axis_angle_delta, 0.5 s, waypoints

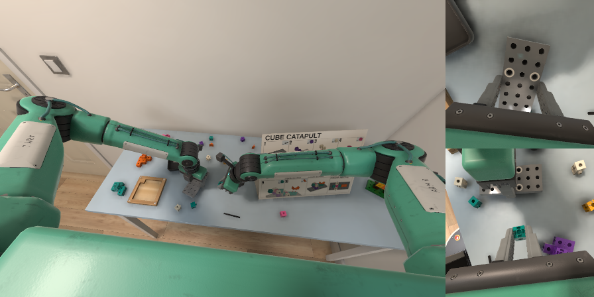R 451 48 860, 11 46 -88, 97 -23 0, 19. L 473 169 816, 1 -1 -100, -35 -94 0, 59. Base. Head 6 50. Camera 133 9 1480, 64 7 -77, 11 -99 0

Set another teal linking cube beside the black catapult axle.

right position: 0.0 0.0 0.0; gripper: 0.0
left position: -0.3 0.9 3.3; rotation: 0.01 0.01 1.00 29.9; gripper: 4.9
base: 0.0 0.0 0.0
